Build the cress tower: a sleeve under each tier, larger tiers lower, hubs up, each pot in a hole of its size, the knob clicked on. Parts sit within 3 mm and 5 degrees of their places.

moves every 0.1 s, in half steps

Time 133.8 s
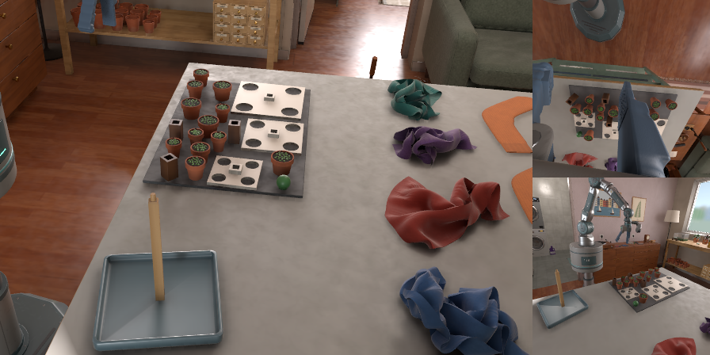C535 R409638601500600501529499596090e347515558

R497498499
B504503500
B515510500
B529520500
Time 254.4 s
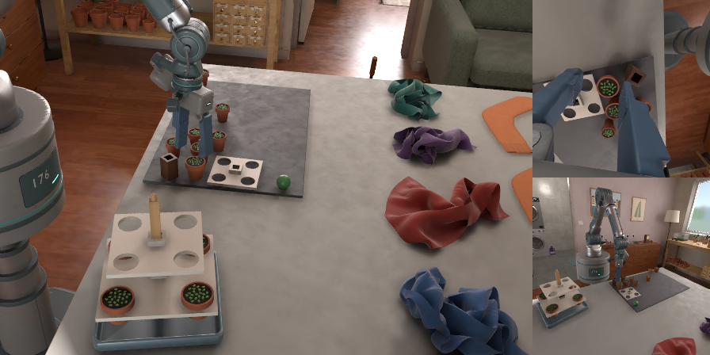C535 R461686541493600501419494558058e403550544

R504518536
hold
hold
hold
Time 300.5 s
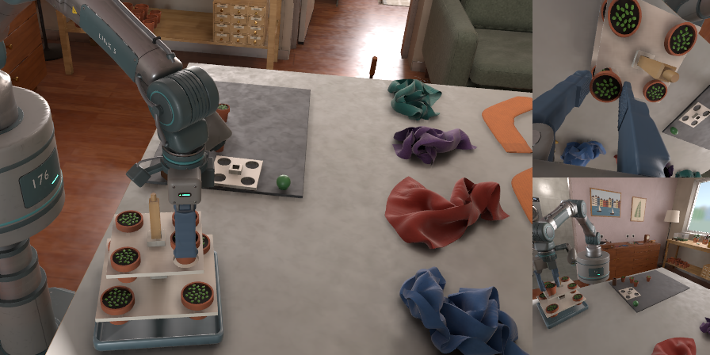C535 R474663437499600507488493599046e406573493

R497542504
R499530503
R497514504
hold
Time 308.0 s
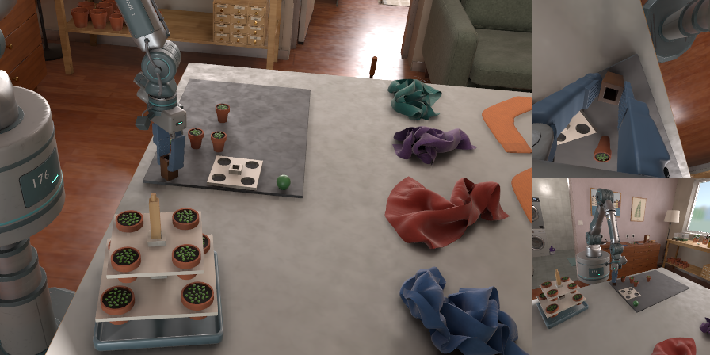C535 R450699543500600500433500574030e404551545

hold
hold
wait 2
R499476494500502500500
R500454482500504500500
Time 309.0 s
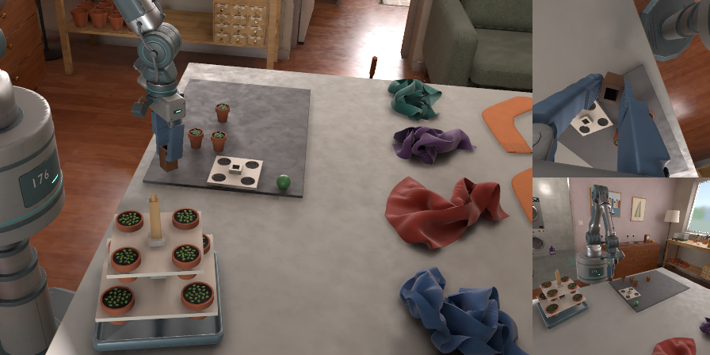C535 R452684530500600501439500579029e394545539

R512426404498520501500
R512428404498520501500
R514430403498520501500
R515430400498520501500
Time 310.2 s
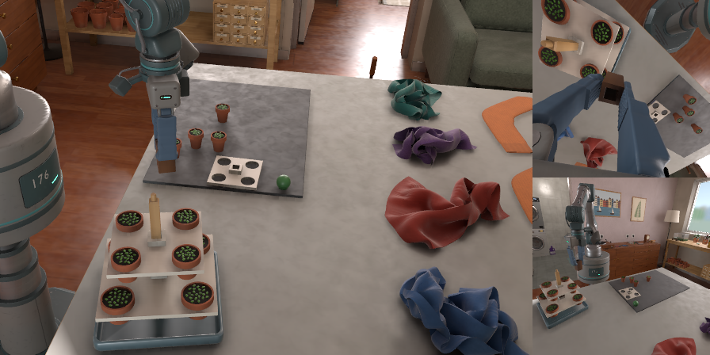C535 R461643471500600501475499597029e387546519

R516446398498518501500
R515454400498516501500
R513472414497512499500
R510486436497508499500
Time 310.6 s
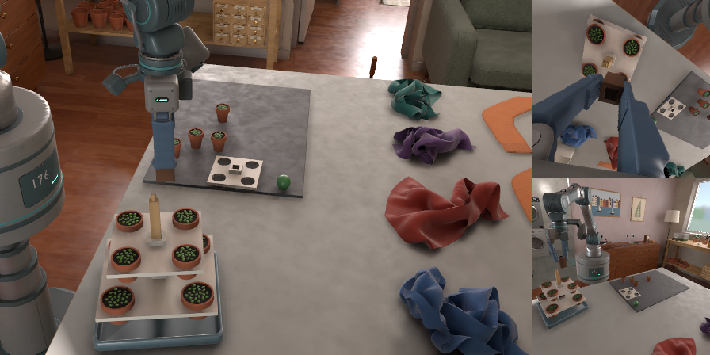C535 R464635453500600501485499599029e392552509

R504496467
hold
hold
hold
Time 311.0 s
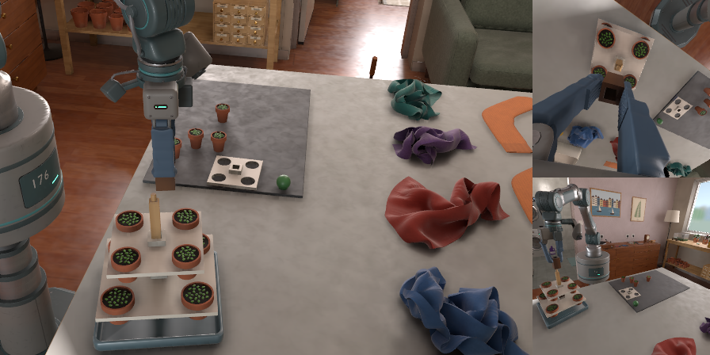C535 R465634446500600500488500599029e393554506

R499498503
hold
hold
R500498504
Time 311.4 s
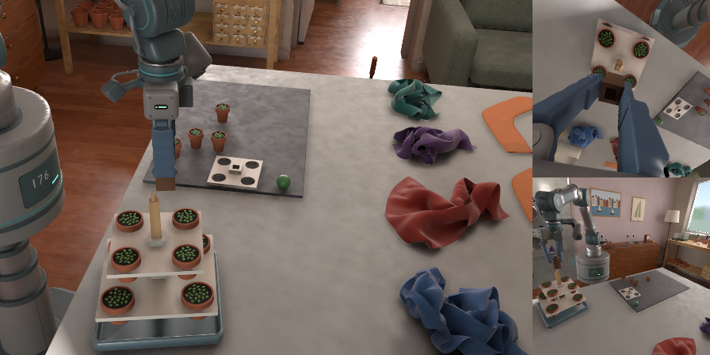C535 R465634446500600500488500599029e393554506

hold
hold
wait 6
R490500502
R481506502
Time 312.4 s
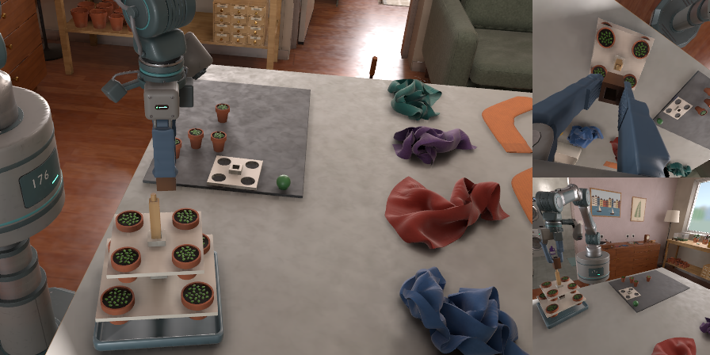C535 R465635446500600500488500599029e393554506

R474512501500502500500
R472516502
R480520500
R490526502
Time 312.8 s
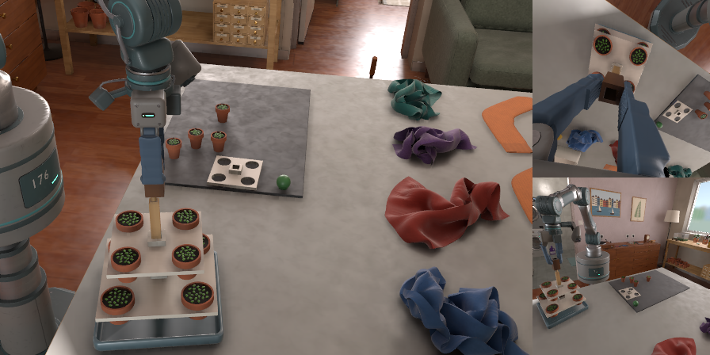C535 R461638446500600500489500599029e391553507

R497526504
R499524503
R499516503
R499516503
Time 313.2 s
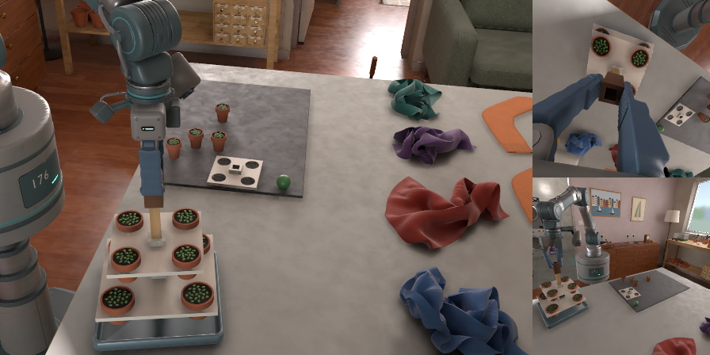C535 R460644446500600500489500599029e392554506

hold
R499502503
hold
hold
R499512503
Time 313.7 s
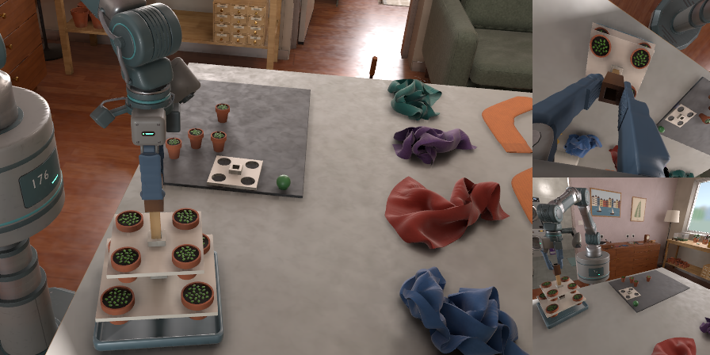C535 R460645446500600500489500599029e392554506

R499528503
R500548504
R499556503
R500554504
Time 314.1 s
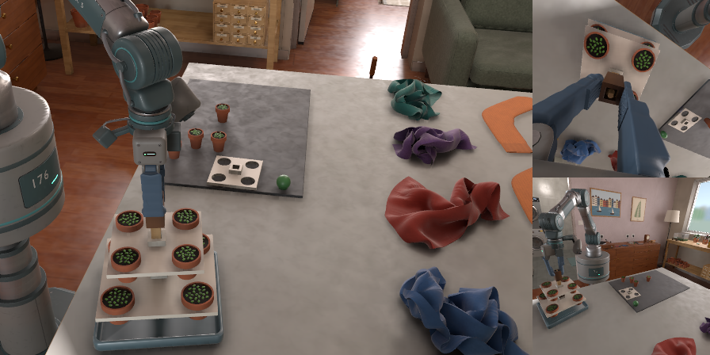C535 R460654446500600500489500599029e394556504

R499542503
R500528504
R499520503
R499508503
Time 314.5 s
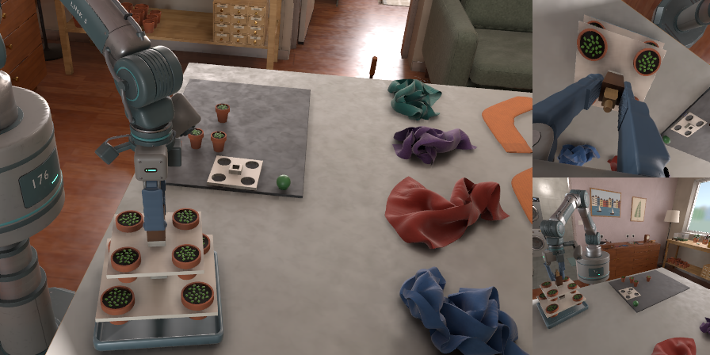C535 R460661446500600500489500599029e395558503

R499502503
hold
hold
R499502503500498500512
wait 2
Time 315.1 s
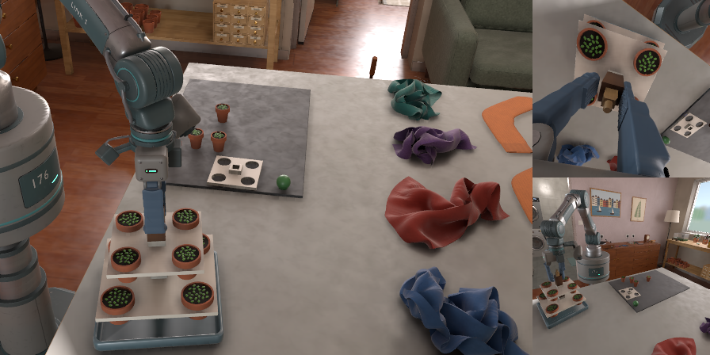C535 R461662446500600500488500599041e396558503

hold
R497482504
R497460508
R501430511499502498500
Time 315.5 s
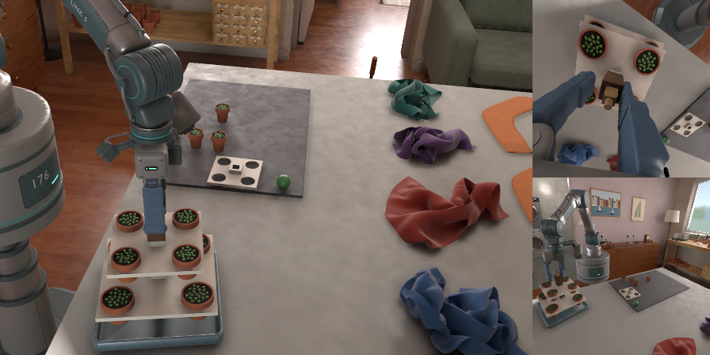C535 R461659446500600500488500599041e395557503

R500404513500504500500
R507400530500504500500
R516414559501504502500
R526448589503506501500
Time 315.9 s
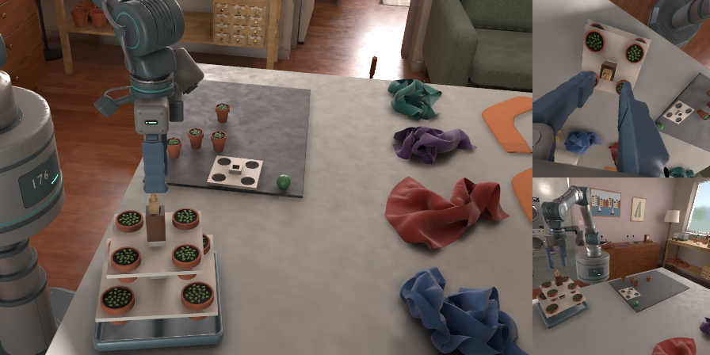C535 R461643450501600500490500599041e391551510

R532484606503506501500
R532518611502506499500
R531536609502506499500
R529548605502506499500
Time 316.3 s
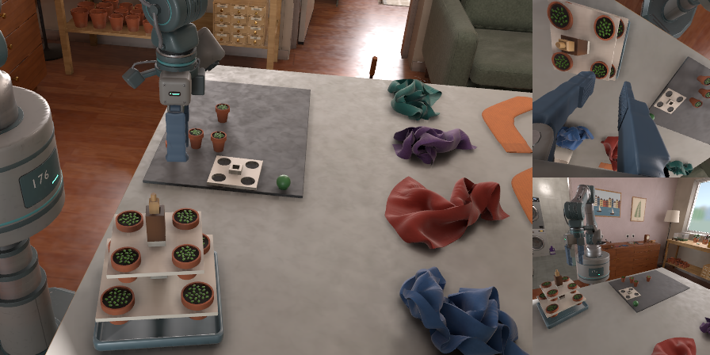C535 R469642473500600501495499600041e391548519

R529554604503508501500
R530558601502508499500
R529562599502506499500
R527562596502506499500
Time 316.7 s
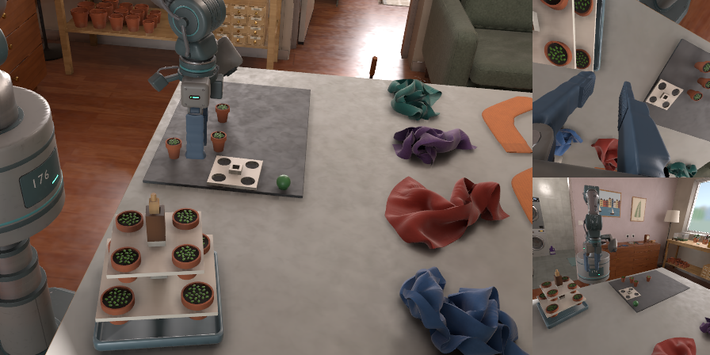C535 R475654493500600502500498600041e396549525

R525564596502506499500
R527564596504508498500
R527564596504508498500
R527564596502506499500
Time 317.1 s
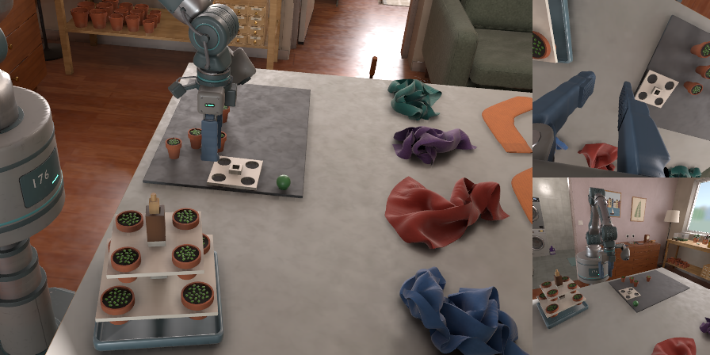C535 R481668512500600503505497600041e403552531

R527564596502506499500
R527564596502506499500
R529564595503506496500
R529562595503506496500
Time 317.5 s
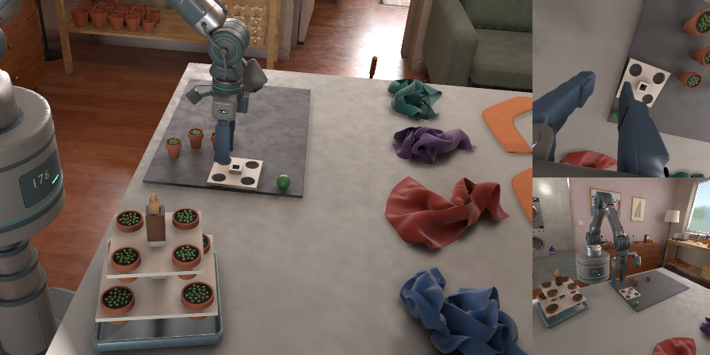C535 R486680529499600503509497600041e412558538

R526560594502506499500
R523552582502506499500
R518540567
R511524541
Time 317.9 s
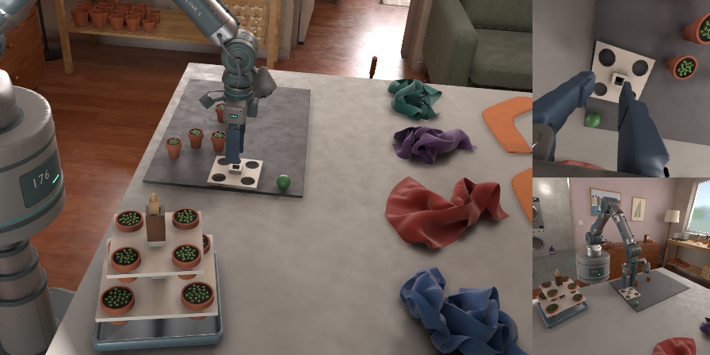C535 R492693548500600504513496599041e420565546

R504508518
R499500503
R499496498
hold
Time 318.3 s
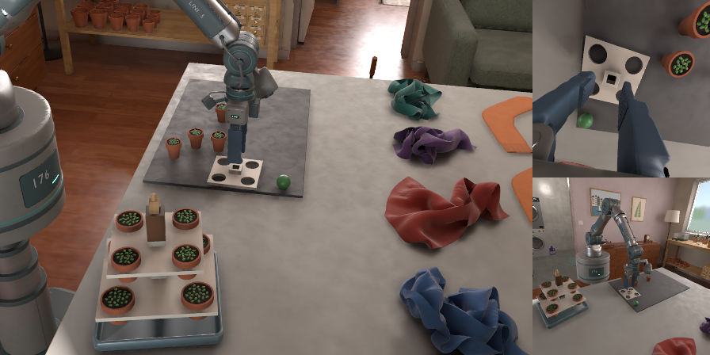C535 R492694551500600505513495599041e421566547

hold
hold
hold
R496496495
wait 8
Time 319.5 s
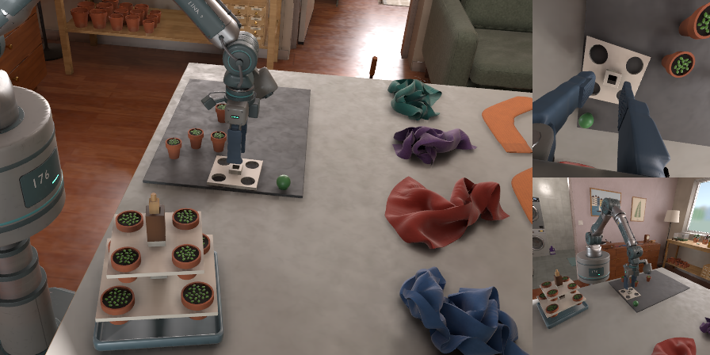C535 R492694550501600505513495599041e421566547

R497514499
R496530502
R496542502
R496538502
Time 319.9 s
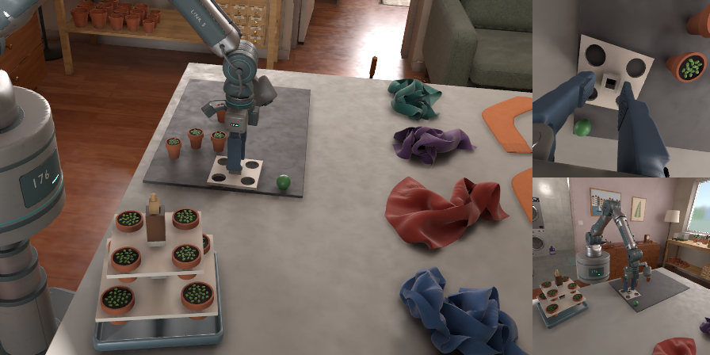C535 R492699550500600505513495599041e423569547

R497530499
R496518497
R496508497
R496500495
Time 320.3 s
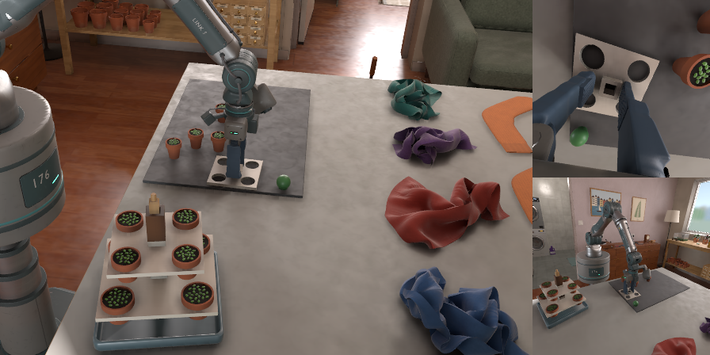C535 R492704550500600505513495599041e425572547

hold
hold
hold
R499498498500500500476
hold
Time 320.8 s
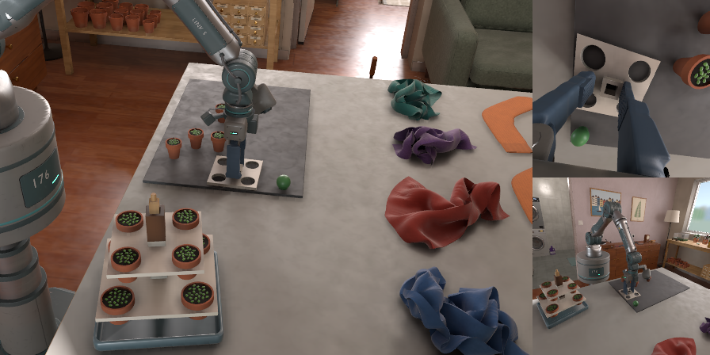C535 R492704550500600505513495599041e425571547

hold
hold
hold
hold
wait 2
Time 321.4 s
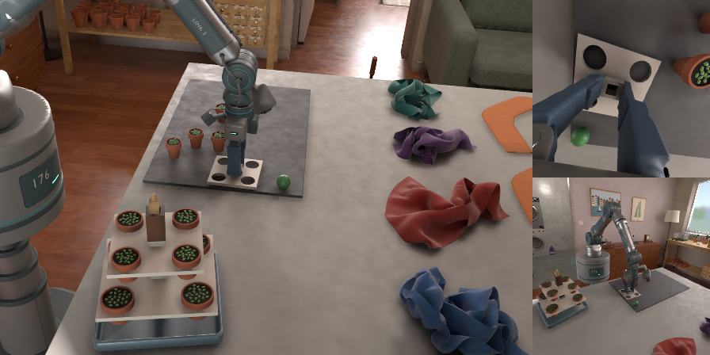C535 R492704550500600505513495599029e425572547

R497476499
R496450495
R492422479500498500500
R487408462500496500500
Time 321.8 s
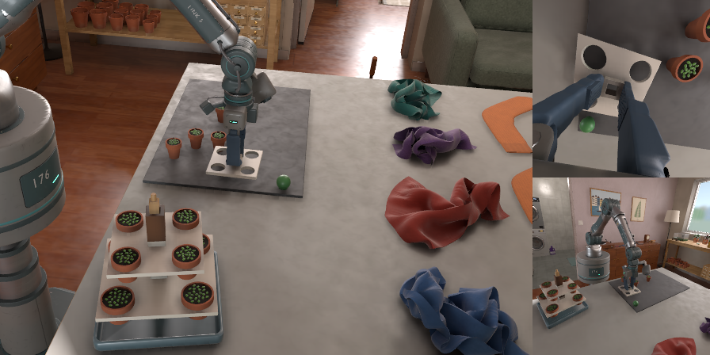C535 R491694548501600505512495599028e421567546

R483404444500494500500
R477410431500494500500
R474420421501494502500
R471424414501494502500
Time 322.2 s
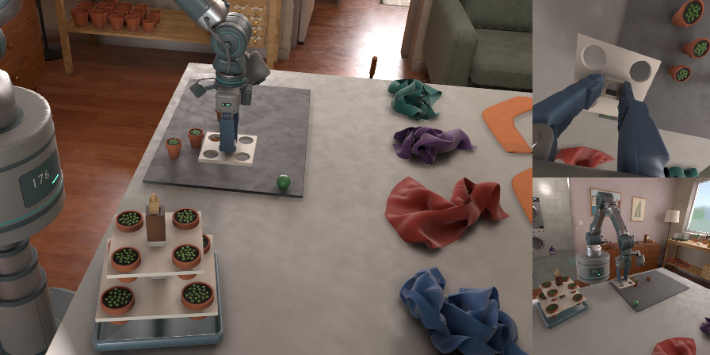C535 R488679536501600505509495599028e411557540

R471430410501494502500
R468434409498494501500
R469438406498494501500
R469440406498494501500
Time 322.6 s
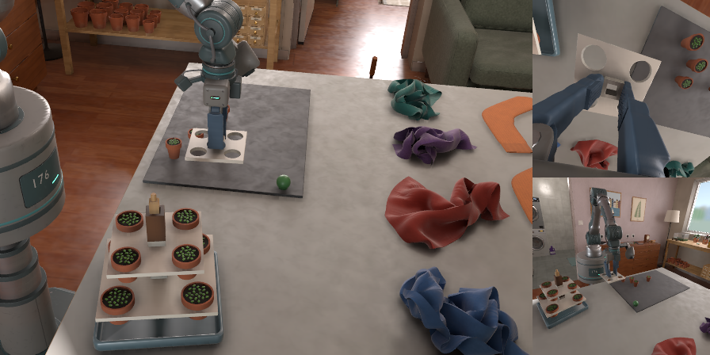C535 R481664515501600505504495600028e403551533

R470444403500494500500
R468446403498494501500
R468448403498492501500
R468448403498492501500
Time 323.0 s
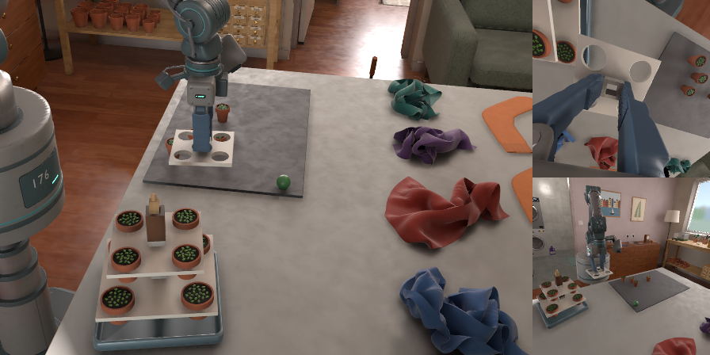C535 R475654496501600505499495600028e396549526

R469450400500494500500
R467452401499494503500
R467454401499494503500
R467456401498494501500
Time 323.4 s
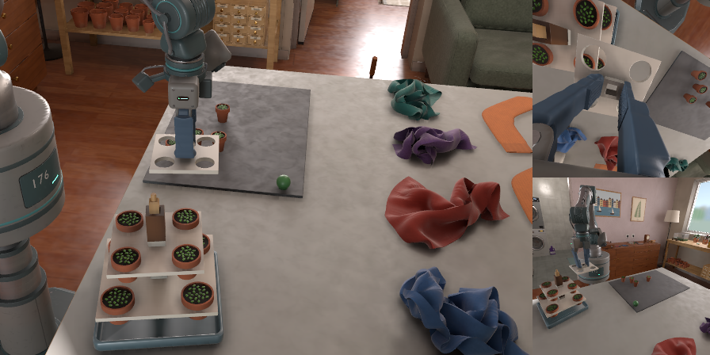C535 R469644475500600506494494600028e393549519

R468458398500494500500
R466462399498494501500
R468470398498494501500
R468480404
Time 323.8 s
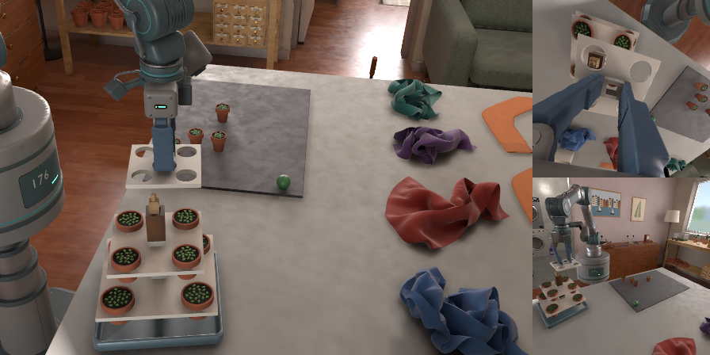C535 R463638454500600506490494599029e392551510

R474500426500496500500
R482516453
R492518482
R498506496
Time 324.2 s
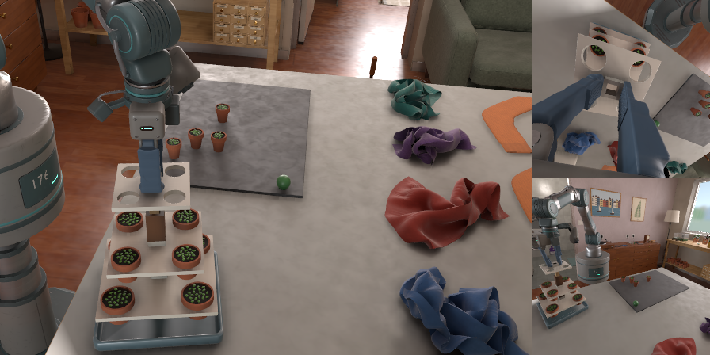C535 R460641445499600506489494599028e392555504

R499496503497500499500
hold
hold
hold
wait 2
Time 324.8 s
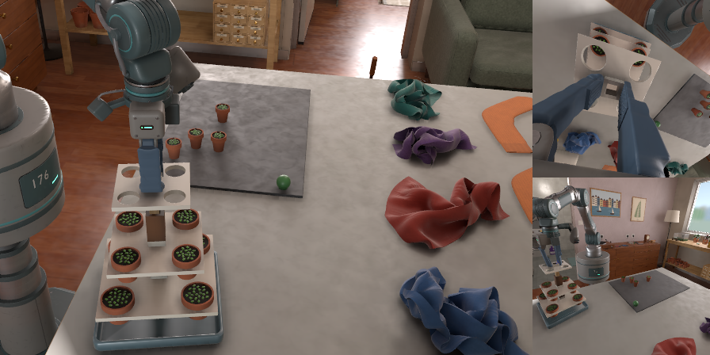C535 R460640445500600505489495599028e392555504

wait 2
R498506505
R498514505
R498524505
R499526503
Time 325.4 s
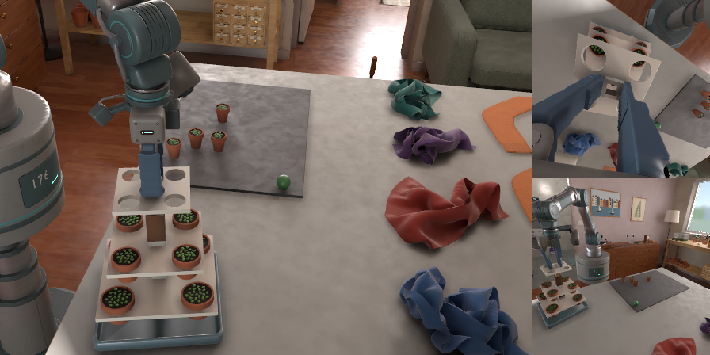C535 R460643445499600505489495599028e392555504

R499524503
R499520503
R497518504
R497516504
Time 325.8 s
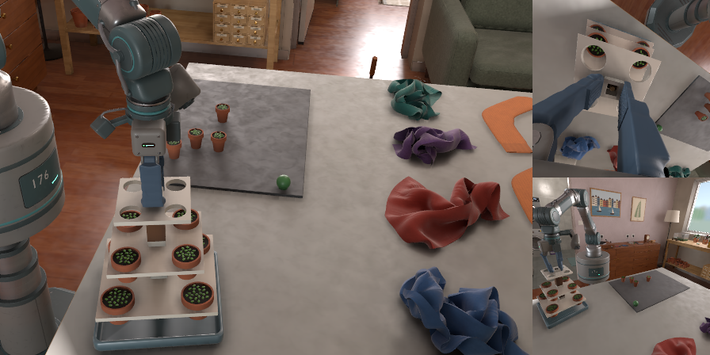C535 R460648446500600505489495599028e393556503

hold
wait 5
R500496504
hold
hold
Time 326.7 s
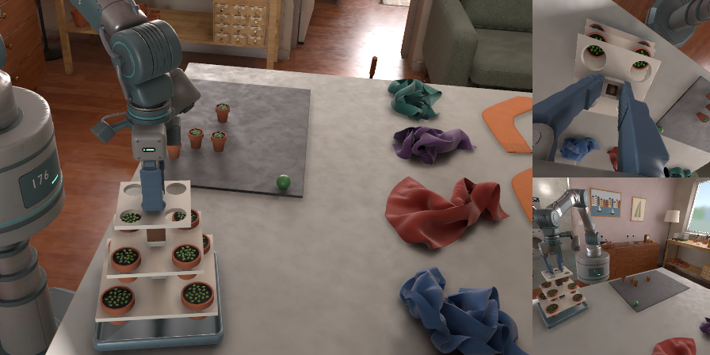C535 R460650446499600505489495599028e394556503

R498508505
R497516504
R499516503
hold
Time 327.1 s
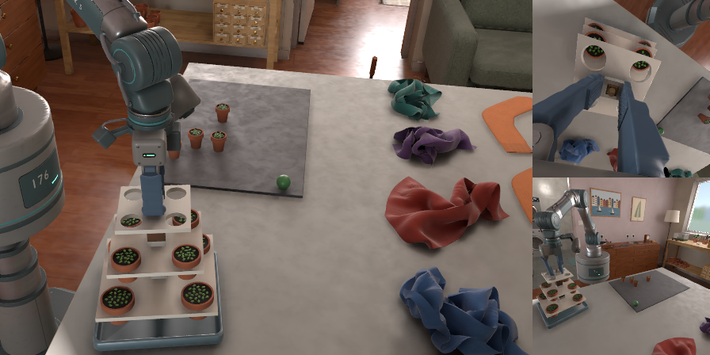C535 R460652446499600505489495599028e394557503

hold
R499500503500498500512
hold
hold
hold
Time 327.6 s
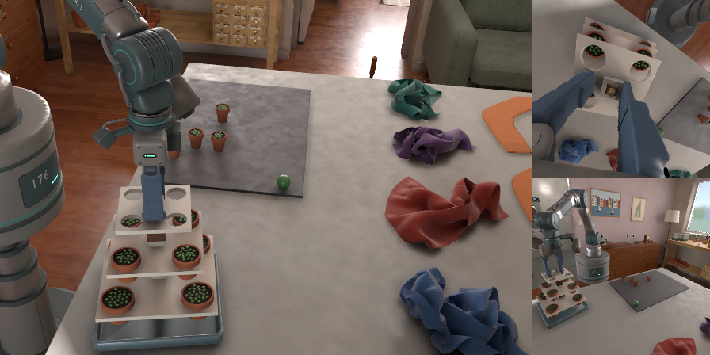C535 R461653446499600505488495599041e394557502

R499494503
R498476505
R498454514
R494442543
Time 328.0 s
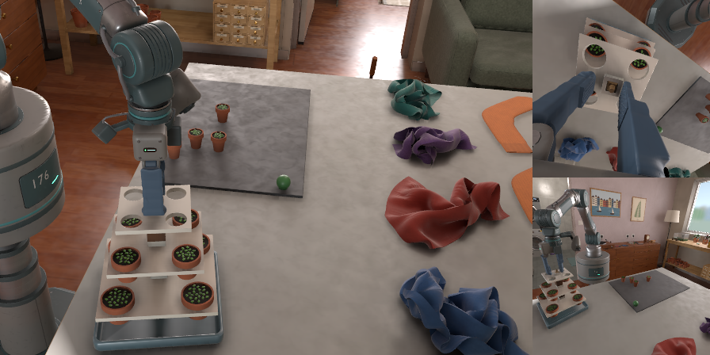C535 R461649446499600505488495599041e393556504

R493448574
R490472602500498500500
R492498614500496500509
R491518617
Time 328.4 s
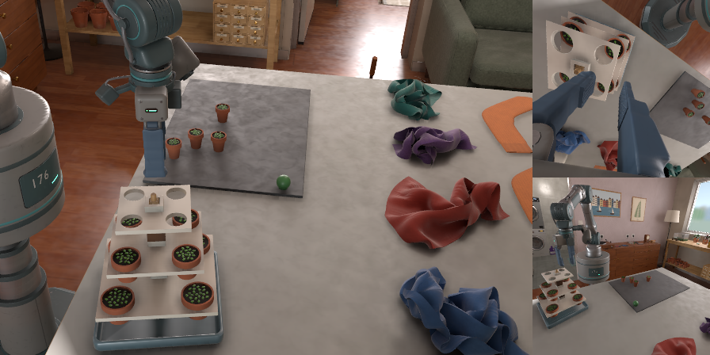C535 R459643464500600504487495599044e388547515

R491522617503498501500
R489526618503498501500
R490528615502496499500
R490532615502496499500
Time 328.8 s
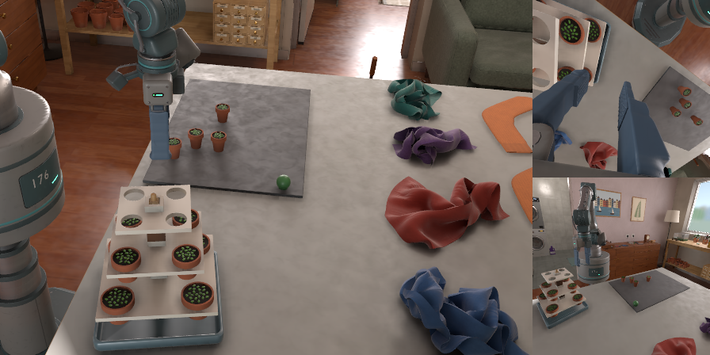C535 R457649487499600505485495599050e384542525

R489532613
R489534613502498499500
R489536613502496499500
R491538612
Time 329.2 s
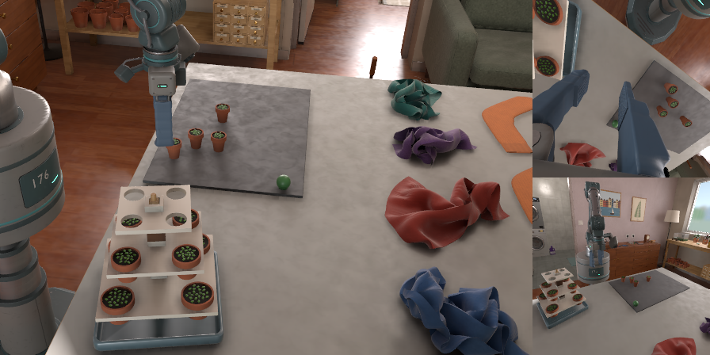C535 R455656510499600505483495598050e381540534

R491538612503496501500
R490538611
R490540611502496499500
R489542609
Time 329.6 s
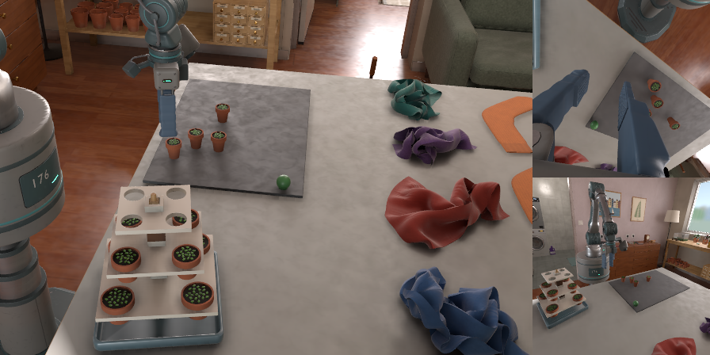C535 R454664529498600505481494598050e383540541

R491546608502498499500
R490548606504498500500
R492552605504496500500
R491556599
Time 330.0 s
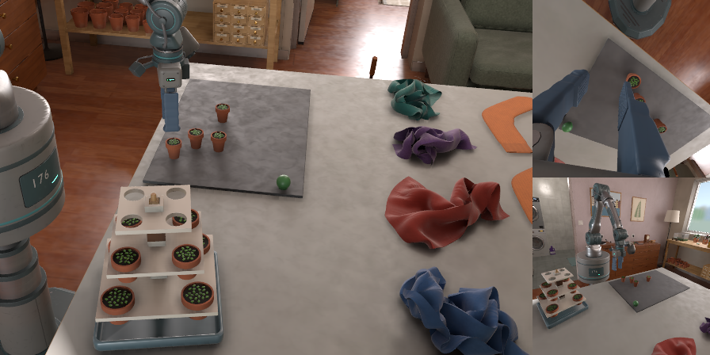C535 R452675553498600506479494598050e388542548

R491560590502498499500
R493558565502498499500
R496548539
R497530517
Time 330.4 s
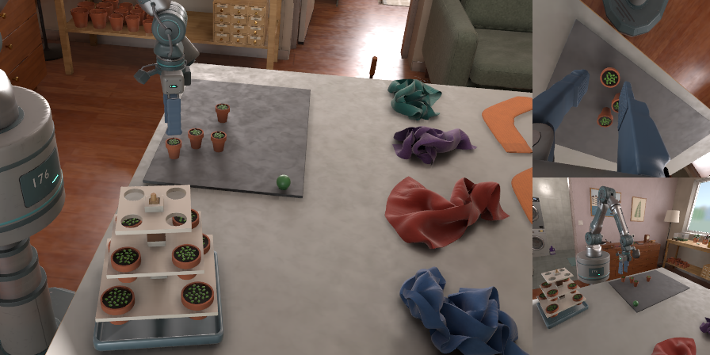C535 R451686568498600506477494597050e396546555

hold
hold
hold
hold
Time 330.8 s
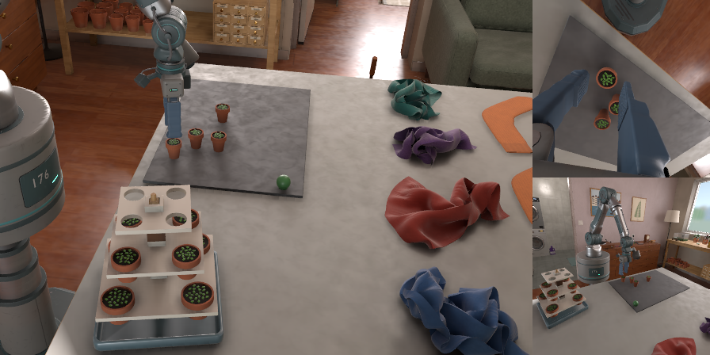C535 R451688568498600507477493597050e397547555

hold
hold
R498498496
hold
hold
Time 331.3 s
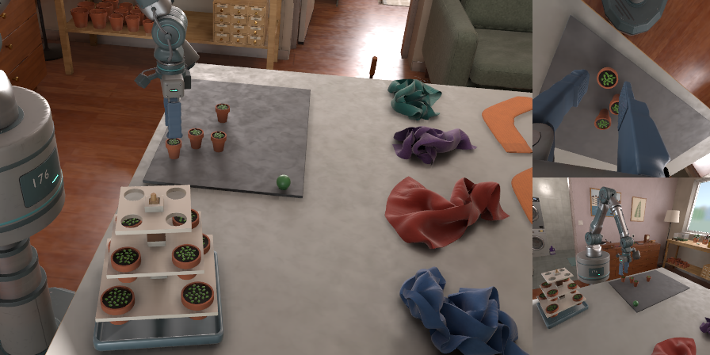C535 R451688568498600507477493597050e397547555

hold
R496514497
R498532496
R498542496
R499538498
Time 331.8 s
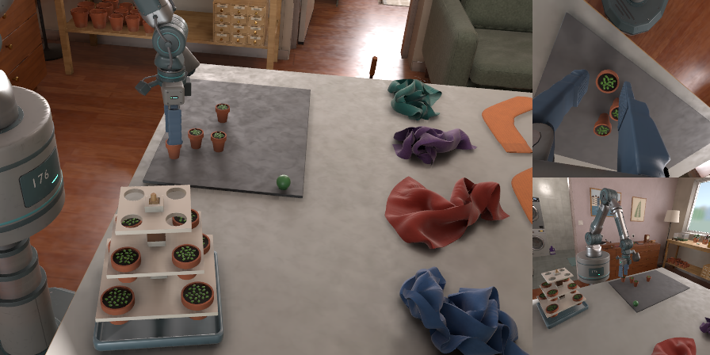C535 R451694568498600507478493597050e401550556

R497528499
R497520499
hold
R498502496
